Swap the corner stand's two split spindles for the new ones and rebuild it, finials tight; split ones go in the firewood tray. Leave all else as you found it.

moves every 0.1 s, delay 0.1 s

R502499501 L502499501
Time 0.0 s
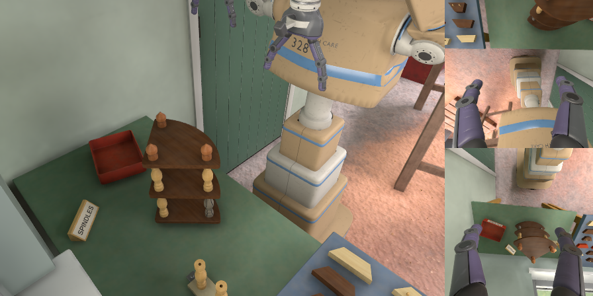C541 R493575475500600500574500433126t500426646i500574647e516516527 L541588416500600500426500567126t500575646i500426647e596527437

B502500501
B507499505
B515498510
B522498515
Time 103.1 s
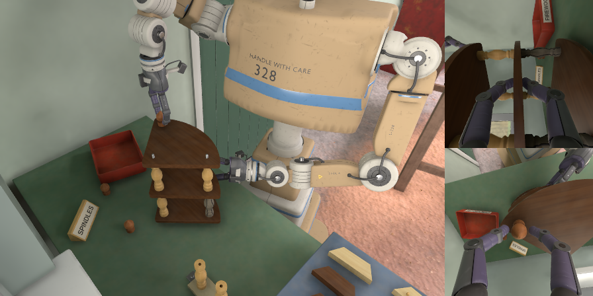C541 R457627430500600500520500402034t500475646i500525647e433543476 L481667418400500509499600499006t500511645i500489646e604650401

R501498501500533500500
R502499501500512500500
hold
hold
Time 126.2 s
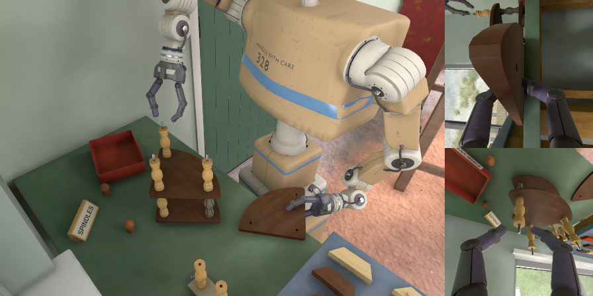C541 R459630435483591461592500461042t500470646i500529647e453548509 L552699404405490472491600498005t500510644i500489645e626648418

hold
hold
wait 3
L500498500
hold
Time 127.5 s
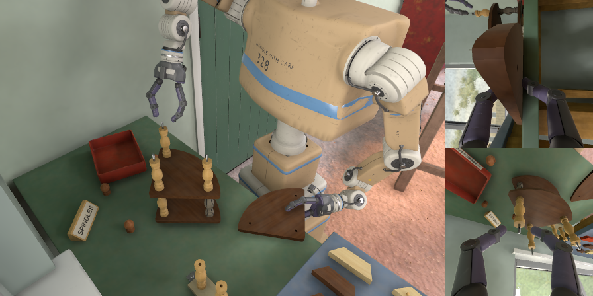C541 R459630435483591461592500461042t500470646i500529647e453548509 L552699404405491472491600498009t500513645i500487646e626648418

Lt500510500i500490500
Lt500512501i500489500
R501499501 Lt500509501i500492500
Lt500503501
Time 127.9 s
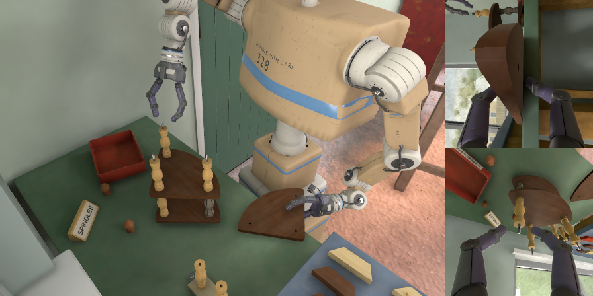C541 R459630435483591461592500461042t500470646i500529647e453548509 L552699403405491472491600498028t500523645i500479646e626648418

hold
hold
R500505498t500503499i500496499
R499512494t500510498i500485496
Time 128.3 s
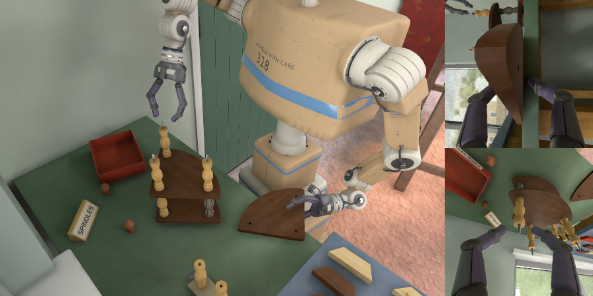C541 R459631435483591461592500461041t500471646i500529646e452548509 L552699404405491472491600498031t500524646i500476646e626648418

R498516492t500504500i500493499
R498515493t500512497i500483495
R499513494t500496501i500507502
R499511496
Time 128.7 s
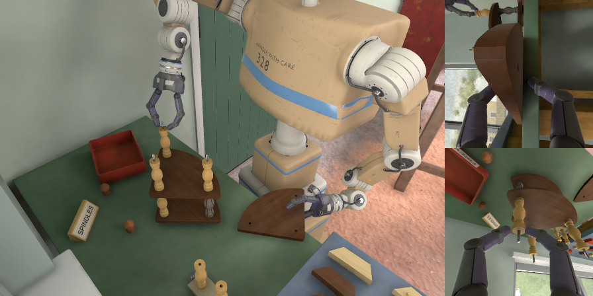C541 R458638431483591461592500461025t500477645i500519645e451553504 L552699403405491472491600498031t500524646i500476646e626648418

R499507498t500493502i500512503e500503495
Ri500505501
hold
hold
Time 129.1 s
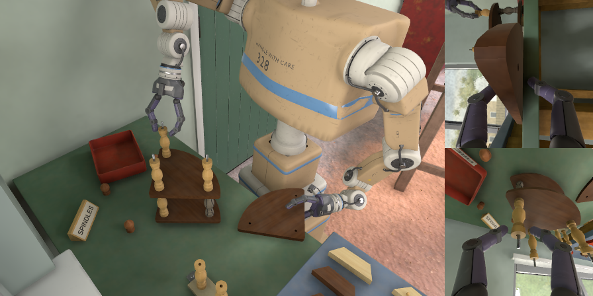C541 R458640431483591461592500461038t500473646i500527646e451553503 L552699403405491472491600498031t500524646i500476646e626648418

Rt500505500i500495500
hold
Rt500505500
Rt500505500i500495500
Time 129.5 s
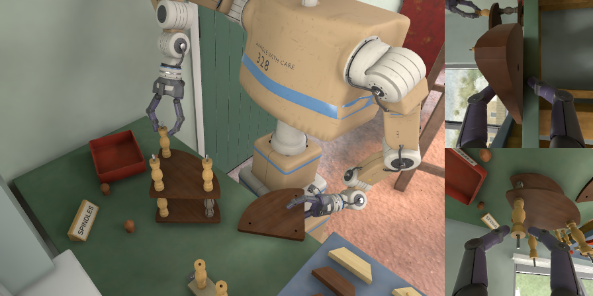C541 R458640431483591461592500461028t500478646i500523646e451553503 L552699403405491472491600498031t500524646i500476646e626648418

R501499501t500505500i500495500
Rt500505500
Rt500505500i500495500
Rt500504498i500494498
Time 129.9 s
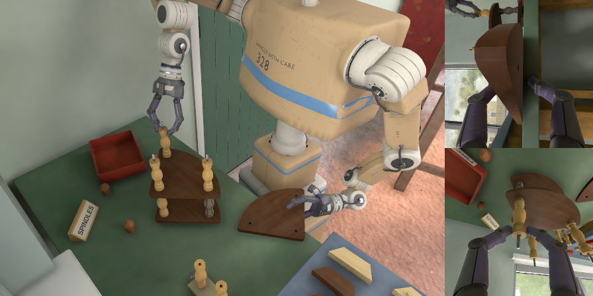C541 R458640431483591461592500461022t500481646i500520647e451553503 L552699403405491472491600498031t500524646i500476646e626648418

Rt500511495i500483493
Rt500518492i500474488
Rt500519492i500473487
Rt500519492i500473488
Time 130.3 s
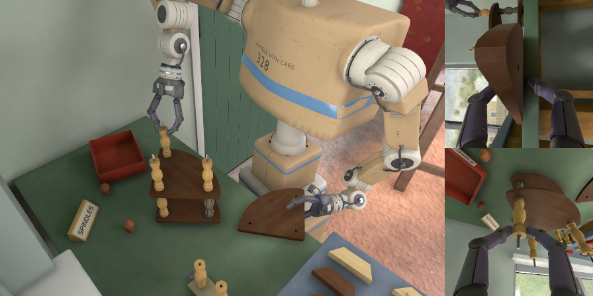C541 R458640431483591461592500461018t500483646i500518646e451553503 L552699403405491472491600498031t500524646i500476646e626648418

hold
R501497500
R501494500
R501487501
R501478501
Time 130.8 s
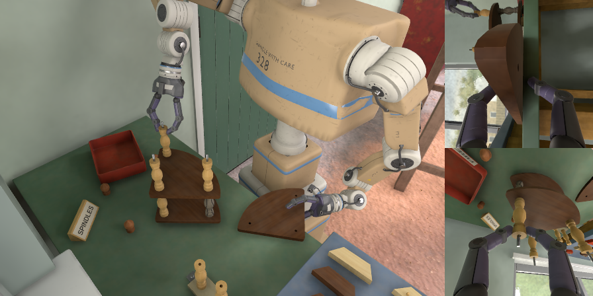C541 R458637431483591461592500461018t500483646i500518646e451552504 L552699403405491472491600498031t500524646i500476646e626648418

R501469501
R501463501
R501460500
R500460500e513478508
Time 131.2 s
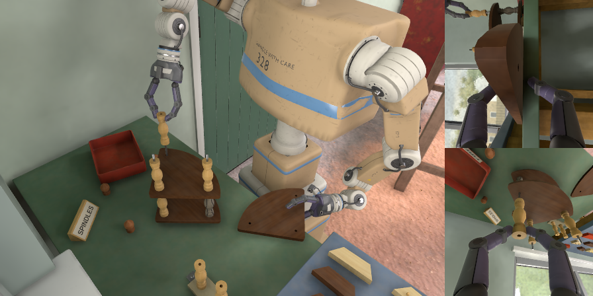C541 R458623431483591461592500461018t500483646i500518646e455545508 L552699404405491472491600498031t500524646i500476646e626648418

R500461500
R501461500
R501469501
R501478501
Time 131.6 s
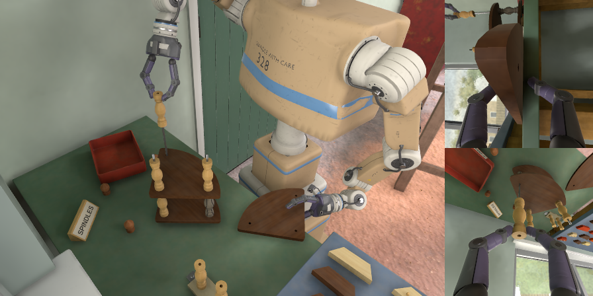C541 R458608431483591461592500461018t500483646i500518646e460537511 L552699404405491472491600498031t500524646i500476646e626648418

R501488500
hold
R500499501
hold
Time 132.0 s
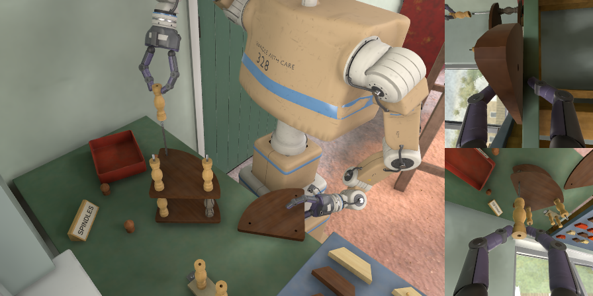C541 R458605431483591461592500461018t500483646i500518646e460536511 L552699403405491472491600498031t500524646i500476646e626648418

hold
hold
R499496500 L512499504500500499500t500506500i500494500
R496494500500501500500 L523498507501500497500
R489501500500503500500 L534498510501500496500
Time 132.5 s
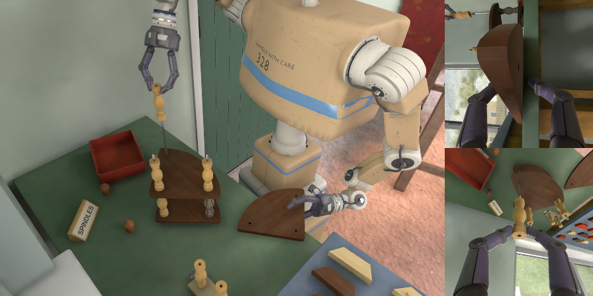C541 R457604431483591461592500461018t500483646i500518646e461536511 L555699404404492472492600498036t500527646i500474646e629647419

R480511499500504500500 L538498512501500496500
R469521497500506500500 L535496512501500496500
R462529496500508500500 L528491509500500497500
R465538496500509500500 L518482505500500498500
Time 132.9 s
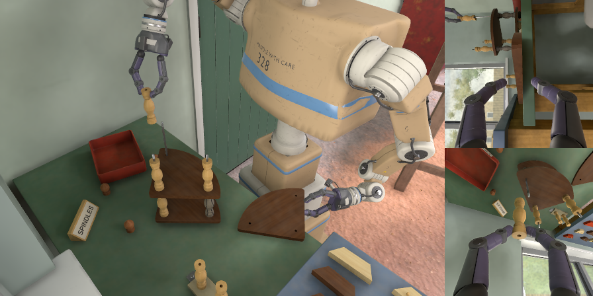C541 R444613429481591463588500452018t500483646i500518646e456542508 L571698409404499472499600500043t500530646i500471646e637641421

R471546497500509501500e487525488 L508473502
R477551498499509501500e488527487 L502466500499501499500
R482553498499509501500e488530487 L497463498497502498500
R483555498499509501500e489533486 L489469492492506495500
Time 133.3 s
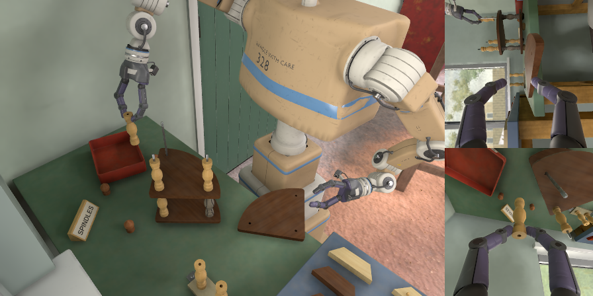C541 R433635428476591467581500441018t500483646i500518646e451554503 L572685409404502473503600498043t500530646i500471646e648633407

R483553498499509501500 L479478487487511491500
R482555498499509500500 L467482483480519487500
R483553499499509500500 L457483481475525484500
R488547499499507501500 L450479486472530486500
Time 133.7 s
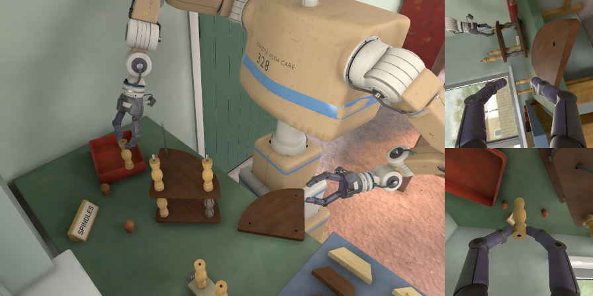C541 R426655427472591469574500432018t500483646i500518646e448569497 L561678404401513491515596475043t500530646i500471646e646624375

R493539500499504501500 L447474494473532489500
R497532502 L446469499474533492500
R500525502e500517494 L448466500476532494500
R501517501e501512495 L451463497477529496500
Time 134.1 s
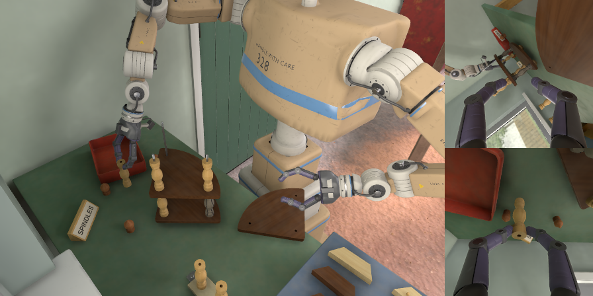C541 R423672427470591470570500428018t500483646i500518646e448579494 L539668402409532526508576435043t500530646i500471646e634610352

R501509501e500510498 L454461492478525497500
R501504502 L456457488477520498500
L459455485478515498500
L461454484479513498500
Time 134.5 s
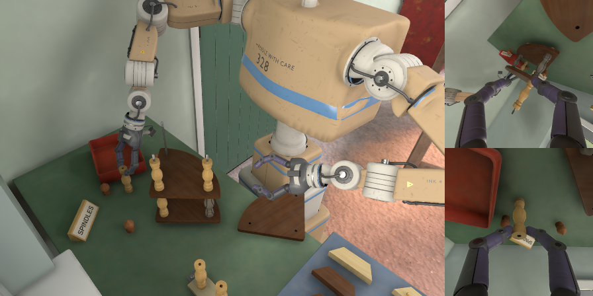C541 R423676426470591470570500429018t500483646i500518646e448582494 L520652398422548541487551415043t500530646i500471646e621605342

R501499501 L462456485478512497500
L463462491474514495500
L467470498471514493500
L474478502473512493500e416460500
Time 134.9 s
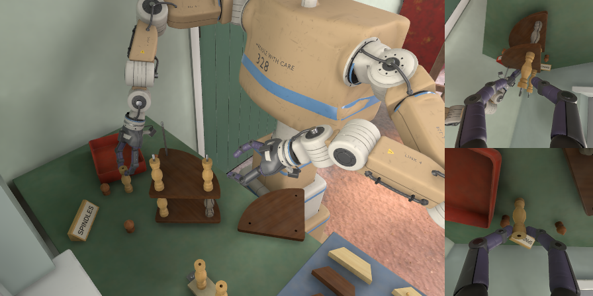C541 R423676426470591470570500429018t500483646i500518646e448582494 L504636392432564536471521407043t500530646i500471646e588600336

L483486504479509494500e442457505
L492493503489505496500e470474505
L498496502496502498500e489490502
hold
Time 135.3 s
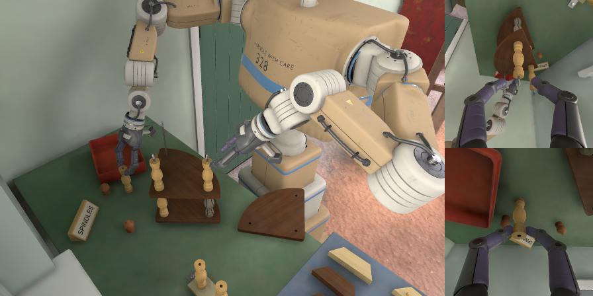C541 R423676427470590470570499429018t500483646i500518646e448581494 L498631393441577525461500408043t500530646i500471646e573588337

hold
hold
hold
L500499503
L501499504
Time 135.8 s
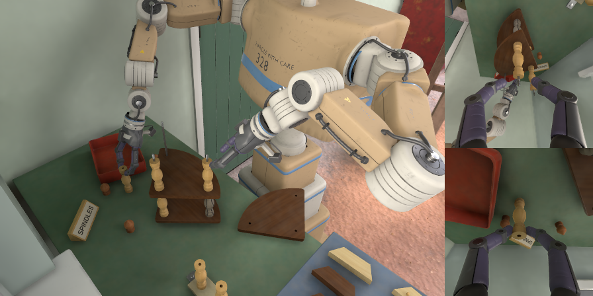C541 R423676426470591470570499429018t500483646i500518646e448581494 L498631393441577525461500408043t500530646i500471646e572588337

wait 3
Rt500510497i500486495
Rt500501500i500499500
Rt500498500i500502500
Rt500496500i500504500
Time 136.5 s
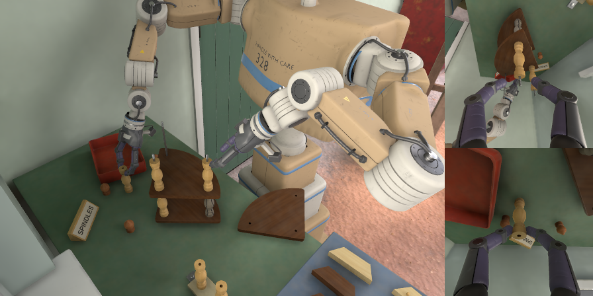C541 R423676426470590470570499429021t500482646i500519646e448581494 L498631393441577525461500408043t500530646i500471646e572588337

Rt500490500i500508500
Rt500490500i500509500
Rt500493500i500506500
Rt500498500
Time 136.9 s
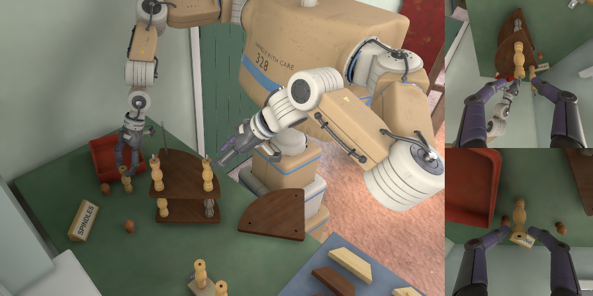C541 R423676426470591470570499429038t500472646i500527646e448581494 L498631393441577525461500408043t500530646i500471646e572588337

hold
hold
L495505503t500497499i500504499e498501500
L490511505t500487497i500517496e493503502
L488513506t500495499i500507499e492507502
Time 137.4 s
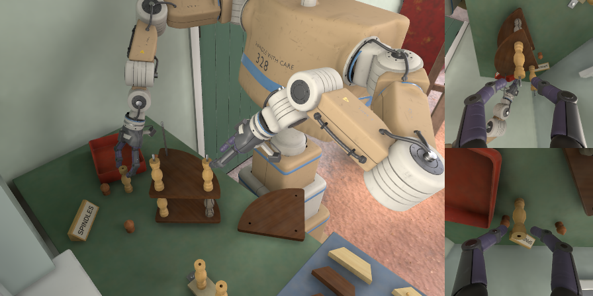C541 R423676426470591470570500429040t500471646i500528646e448581494 L496634394441577525461500408035t500526645i500475645e571589338

L489513506t500486496i500520494
L491512505t500506502i500493503
L493510504t500506502
L496506504t500509503i500487504
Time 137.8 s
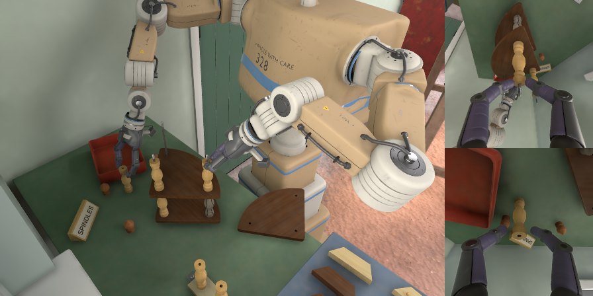C541 R423676426470591470570500429040t500471646i500528646e448581494 L492639396441577525461500408028t500524645i500479646e567592339

Li500493501
Lt500501500i500498500
hold
hold
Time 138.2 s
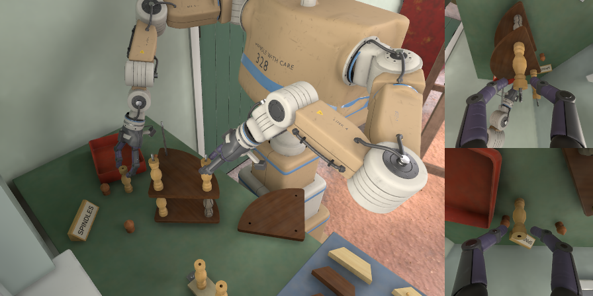C541 R423676426470591470570499429040t500471646i500528646e448581494 L491640396441577525461500408038t500527646i500473647e567593339

hold
L501498500
L501497500
hold
hold
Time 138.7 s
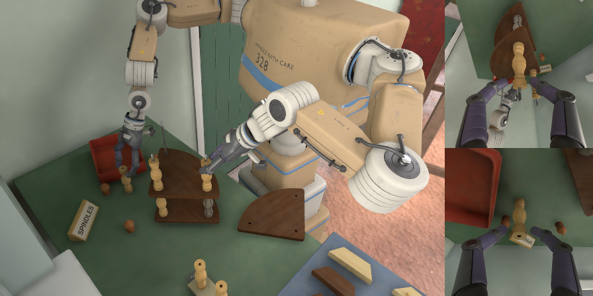C541 R423676426470591470570499429040t500471646i500528646e448581494 L491640396441577525461500408038t500527646i500473647e567592339

hold
L499499501
L498500501
L498500501
hold
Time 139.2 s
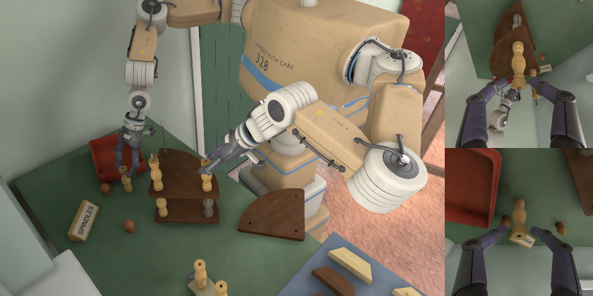C541 R423676426470591470570499429040t500471646i500528646e448581494 L490640396441577525461500408038t500527646i500473647e567593339

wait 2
Lt500495500i500505500
hold
Lt500495500i500505500
Lt500495500i500505500
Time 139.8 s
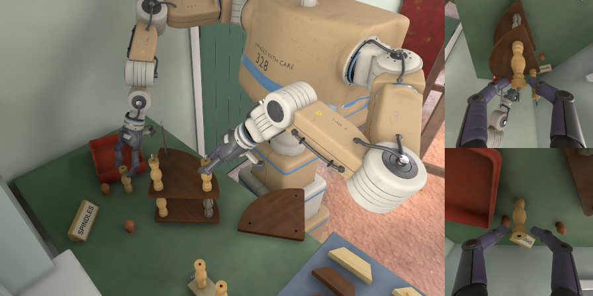C541 R423676426470591470570499429040t500471646i500528646e448581494 L490640396441577525461500408030t500523646i500477647e567593340

Lt500495500i500505500
Lt500495500i500505500
Lt500498500i500502500
Lt500493497i500511496
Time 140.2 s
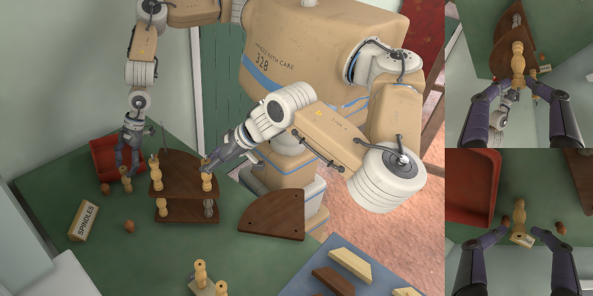C541 R423676426470591470570499429040t500471646i500528646e448581494 L490640396441577525461500408022t500519646i500480647e567593339

Lt500486494i500521491
Lt500481491i500529486
L501498501t500482492
Lt500482492
L501497501i500528487
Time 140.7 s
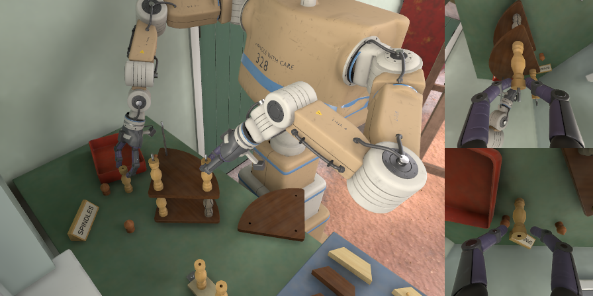C541 R423676426470591470570499429040t500471646i500528646e448581494 L490640396441577525461500408019t500517645i500482646e567593339

L501496501
L501491501
L501483501
L501474501e498478499
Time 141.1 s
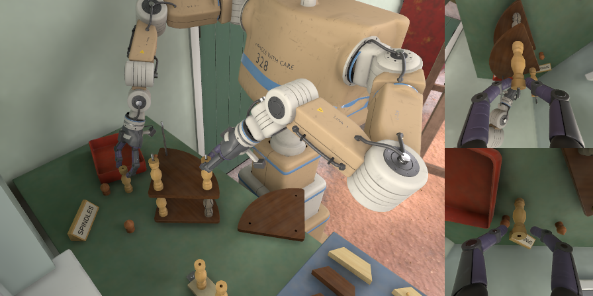C541 R423676426470591470570499429040t500471646i500528646e448581494 L490637395441577525461500408019t500517645i500482646e566590339

Re500501498 L501466502e499468499
L501461501e500466499
L501460501e500466503
L500459501e502466503
